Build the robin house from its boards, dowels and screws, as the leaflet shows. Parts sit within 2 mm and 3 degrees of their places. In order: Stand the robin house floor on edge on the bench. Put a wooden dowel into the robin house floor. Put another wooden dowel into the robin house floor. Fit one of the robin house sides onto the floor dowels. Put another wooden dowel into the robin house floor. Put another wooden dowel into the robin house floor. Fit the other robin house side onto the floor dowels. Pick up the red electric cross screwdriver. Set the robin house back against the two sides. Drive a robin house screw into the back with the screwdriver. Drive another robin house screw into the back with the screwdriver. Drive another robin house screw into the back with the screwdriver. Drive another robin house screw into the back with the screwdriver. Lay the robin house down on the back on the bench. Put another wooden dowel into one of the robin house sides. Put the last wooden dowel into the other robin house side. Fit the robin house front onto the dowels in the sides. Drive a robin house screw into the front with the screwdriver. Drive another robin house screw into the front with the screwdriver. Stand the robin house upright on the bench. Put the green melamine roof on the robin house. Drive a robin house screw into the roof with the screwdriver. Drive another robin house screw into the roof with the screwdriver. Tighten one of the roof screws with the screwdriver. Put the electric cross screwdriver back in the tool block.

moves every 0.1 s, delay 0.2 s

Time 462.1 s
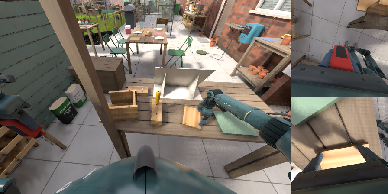C544 R591653359499600501473501404110e601574288 L398580297501600500600499501042e363541232 E500544

R500521497500480500500
R499520497500480500500
R497520497500479500500
R500520497500480499500
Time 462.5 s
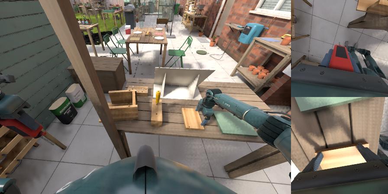C544 R590653360499600500501500400110e600573289 L398580297501600500600499501042e363541232 E500544

R497520496500480500500
R496520496500480501500
R495520496500480501500
R495520497500479500500
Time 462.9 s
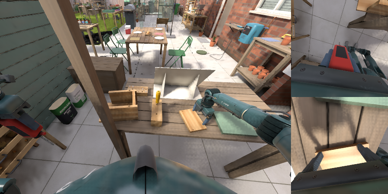C544 R589653360500600500528500404110e599573290 L398580297501600500600499501042e363541232 E500544

R495520497500478500500
R494520496500477501500
R493520496500477501500
R493520495500476501500
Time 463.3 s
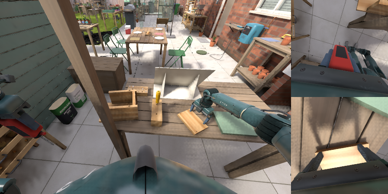C544 R587653360500600500551500414110e599573291 L398580297501600500600499501042e363541232 E500544

R492520495500476501500
R491520495500476501500
R491520495500476501500
R490520494499476501500
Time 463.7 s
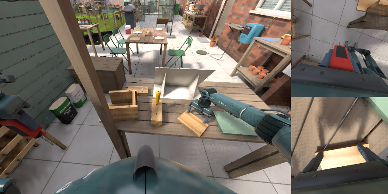C544 R585653360500600500572500431110e598573291 L398580297501600500600499501042e363541232 E500544

R490520493499477501500
R489520492499477501500
R489520491499477501500
R488520491499477501500
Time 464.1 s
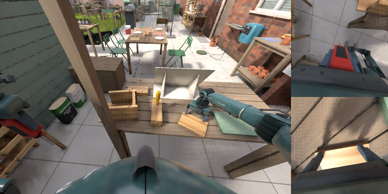C544 R581653359500600501588500453110e598572291 L398580297501600500600499501042e363541232 E500544

R489520491499478501500
R489520491499479501500
R491520491499482501500
R493520492499486500500
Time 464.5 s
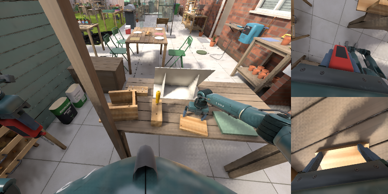C544 R578653358500600501598500478110e599572291 L398580297501600500600499501042e363541232 E500544

R495520493499490500500
hold
hold
hold
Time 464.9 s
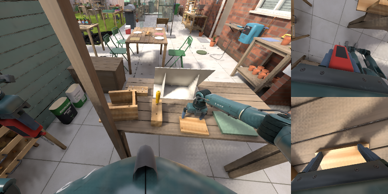C544 R576653357500600501600500492110e599572291 L398580297501600500600499501042e363541232 E500544

R499520494
R499520493500499500500
R499520487
R498520478500498500500
R497521469
R500521470499498500500
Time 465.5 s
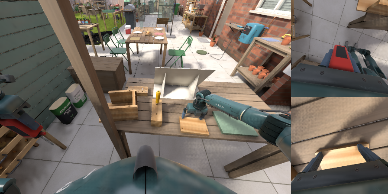C544 R576653357500600503600500491110e600572289 L397580297501600500600499501042e363541232 E500544

R500521474498498500500
R501521477
R501521480
hold
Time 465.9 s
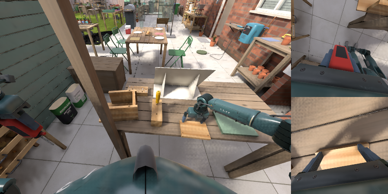C544 R574653348500600504600500494110e606571284 L397580297501600500600499501042e363541232 E500544

hold
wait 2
R501512493498500500500
R500504498500500500500
R500498499501500501500
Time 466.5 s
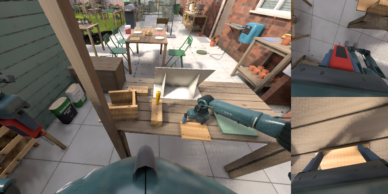C544 R574653347500600505600500495110e608571283 L398580297501600500600499501042e363541232 E500544

R499491499503500503460
R498481498508501509460
R497474497513503514460
R496470495517505518460
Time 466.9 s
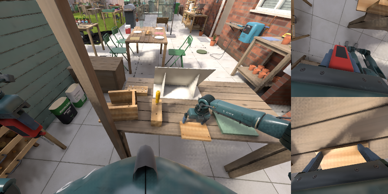C544 R573651346498600507600502495109e609570281 L397579297500600500600500501042e363540231 E500544

R495468494519507522460
R495469493519509523468
R495471493517511524500
R495478489515514524500
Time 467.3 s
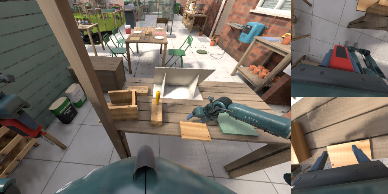C544 R572639344475592529595528491073e621564266 L397580297501600500600499501042e363540231 E500544

R497485486512515524500
R498493486508512519500
R499499489504509513500
R498502491502507509500
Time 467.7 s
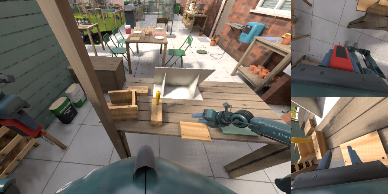C544 R570629339454571554577562484050e628557251 L397580297501600500600499501042e363540231 E500544

R498503491502507508500
R498502491502506508500
R498502491502506508500e499508488
R498503492502506508500e498516481
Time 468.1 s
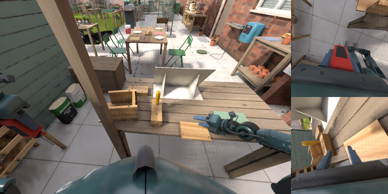C544 R569629335451561562564574478050e630555247 L397580297501600500600499501042e363540231 E500544

R499504491501506507500e497519478
R500503492501506506500e496518478
R500503492501506506500e495518478
R500503492501506506500e494517479
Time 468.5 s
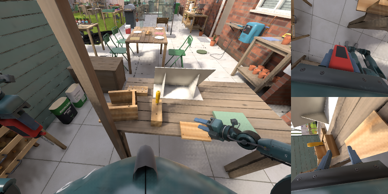C544 R568630332450553568553581475050e629560240 L397580297501600500600499501042e363540231 E500544

R500504492501507506500e495516479
R500503492501507506500e492517479
R499507487502512511500e482531463
R501513480503519517500
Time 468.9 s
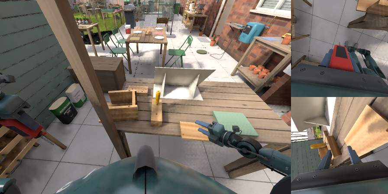C544 R568631328452548573543586472050e627567231 L397580297501600500600499501042e363540231 E500544

R503521478505525518500
R505526481506527515500e437551445
R505531485509526511500e439542464
R505536488513526507500e445535482
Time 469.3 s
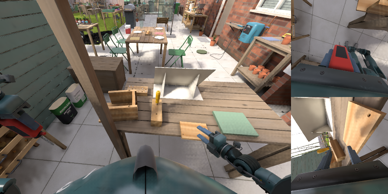C544 R569636322463536586516593468050e613583211 L397580297500600500600500501042e362540231 E500544

R503535488516523502500
R503529490517519497500
R502521492514514496500
R501513495511509496500
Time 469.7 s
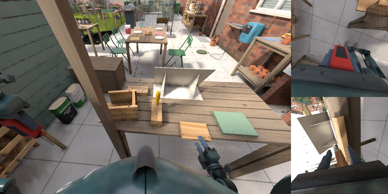C544 R571649317495516599496599483050e591599202 L397580297500600500600500501042e363540231 E500544

R501506497506504497500
R501502499
hold
hold
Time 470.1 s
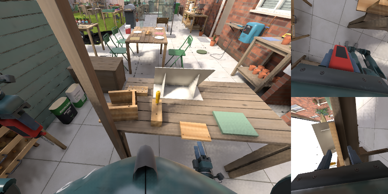C544 R572656314510500600500600500050e582605206 L397580297501600500600499501042e363540231 E500544

R500500500
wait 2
R500500503500500500490
R500499506
R501498512
R502497516500501500490
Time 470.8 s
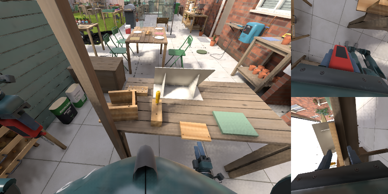C544 R572656315509500600500600500044e582605206 L397580297500600500600500501042e363541231 E500544

R502497519
R502497519
R502498516
R502499512
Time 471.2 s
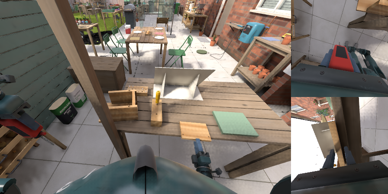C544 R572655321510500599500600500030e581607209 L397580297500600500600500501042e363540231 E500544

R501499507
R501499504
hold
hold
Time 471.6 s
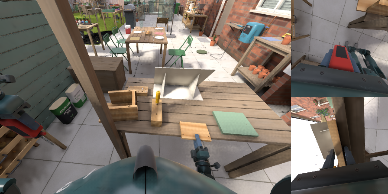C544 R573654326510500599500600500030e581608213 L397580297500600500600500501042e363540231 E500544

R500500501500500500470
hold
hold
hold
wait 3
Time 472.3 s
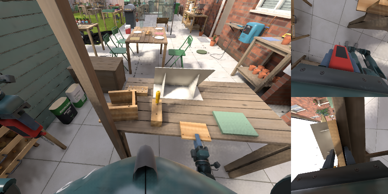C544 R573654326510500599500600500026e581608213 L397580297500600500600500501042e363541231 E500544

hold
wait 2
R500496501
R500490500500500500500
R500480500
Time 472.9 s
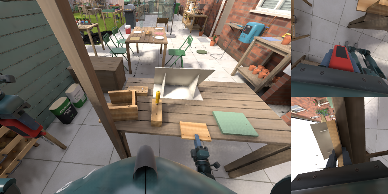C544 R573654326510500599500600500018e581608213 L397580297500600500600500501042e363541231 E500544

R499472498501499500500
R496465495501493500500
R492460492501485500500
R487455489501476500500
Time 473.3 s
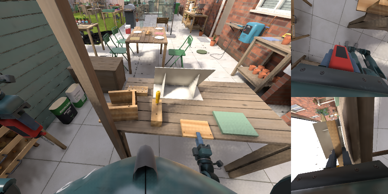C544 R573645326509500600500600500018e581607209 L397580297500600500600500501042e363540231 E500544

R483453485501470500500
R481453483501468500500
R481455483501468500500
R483458483501469500500
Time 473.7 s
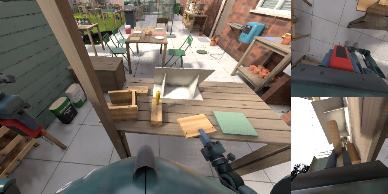C544 R567626320473500596500600500018e604591206 L397580297500600500600500501042e362541231 E500544

R485462483501472501500
R489472488501480501500
R493482492500487501500
R497491496501493500500
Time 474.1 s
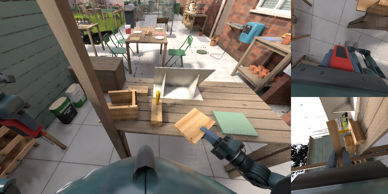C544 R560610312436500577500600500018e627563223 L397580297500600500600500501042e362540231 E500544

R500496499501498500500
R501499500
hold
hold
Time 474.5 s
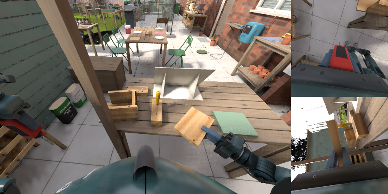C544 R559607311430500571500600500018e630555229 L397580297500600500600500501042e363540231 E500544

Re501497505
Re502494510
R500499501e502493512
Re501495511
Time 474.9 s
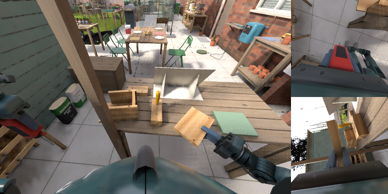C544 R559607310430500571500600500018e630554229 L397580297500600500600500501042e363540231 E500544

Re501495509
Re501495508
hold
Re500498505
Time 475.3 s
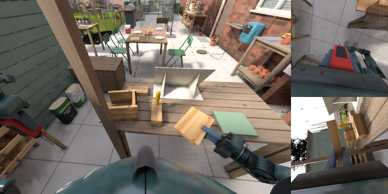C544 R559607311430500571500600500018e631551234 L397580297500600500600500501042e363540231 E500544

hold
Re500498505
hold
hold
